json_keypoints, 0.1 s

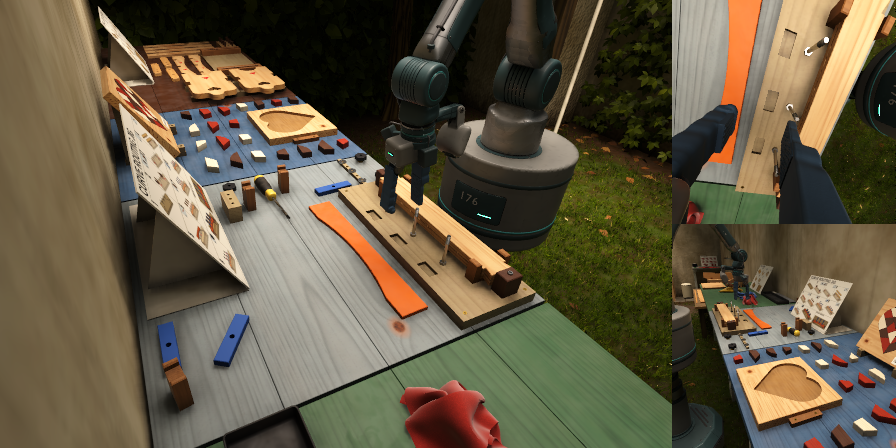R 472 -24 137, -11 4 -99, -92 37 12, 57. Base. Camera 1156 344 597, -62 -53 -58, -66 75 3
{"arm": {"points": [485.3, -28.9, 256.1, 507.0, -38.0, 132.4, 436.2, -9.9, 141.7]}, "base": [0.0, 0.0, 0.000]}

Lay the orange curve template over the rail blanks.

{"arm": {"points": [526.2, -52.3, 235.6, 545.9, -60.5, 112.0, 478.5, -34.4, 121.0]}}
